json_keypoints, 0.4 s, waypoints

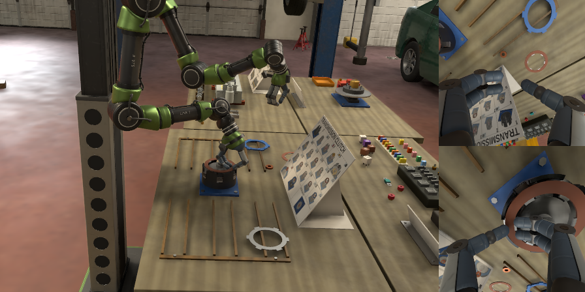R 397 -143 908, 0 0 -100, -86 51 -1, 7, tips 0 -13 129, 12 11 131, -12 12 131. L 586 105 1092, -1 0 -100, 65 76 -1, 26, tips 0 22 129, 12 -21 131, -12 -21 130. Base. Camera 293 -1649 1650, 3 92 -40, 100 -1 5
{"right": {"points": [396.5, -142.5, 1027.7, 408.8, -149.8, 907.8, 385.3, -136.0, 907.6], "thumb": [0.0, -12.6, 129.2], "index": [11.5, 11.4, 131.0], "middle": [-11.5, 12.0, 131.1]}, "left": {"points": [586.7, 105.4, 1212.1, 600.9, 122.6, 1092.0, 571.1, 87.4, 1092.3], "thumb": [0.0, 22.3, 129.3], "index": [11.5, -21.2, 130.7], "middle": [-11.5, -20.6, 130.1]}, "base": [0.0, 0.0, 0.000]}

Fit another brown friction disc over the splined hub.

{"right": {"points": [396.6, -142.5, 1028.0, 411.3, -151.3, 908.1, 382.7, -134.4, 907.9], "thumb": [0.0, -15.6, 129.2], "index": [11.5, 15.6, 131.1], "middle": [-11.5, 15.0, 131.1]}, "left": {"points": [586.7, 105.4, 1212.1, 600.9, 122.7, 1092.0, 571.0, 87.3, 1092.3], "thumb": [0.0, 21.8, 129.4], "index": [11.5, -21.0, 130.7], "middle": [-11.5, -20.9, 130.3]}, "base": [0.0, -0.1, 0.000]}
